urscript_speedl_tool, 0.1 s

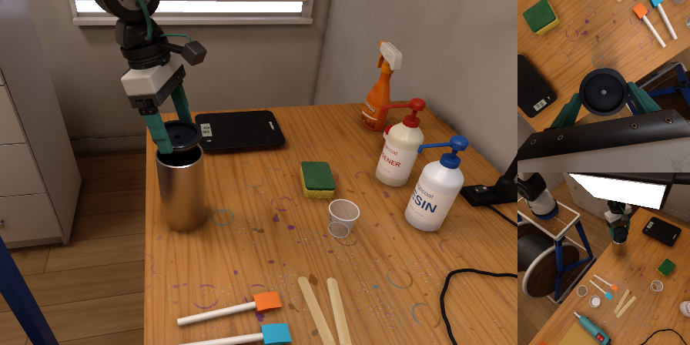R -118 356 541, 24 97 -5, -19 0 -98, 83. Camera 559, 4 63 78, 100 -6 0

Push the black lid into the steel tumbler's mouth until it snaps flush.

speedl(in_tool([-0.009, 0.006, 0.071, 0.00, 0.00, 0.00]), a=5)
rq_move(83)
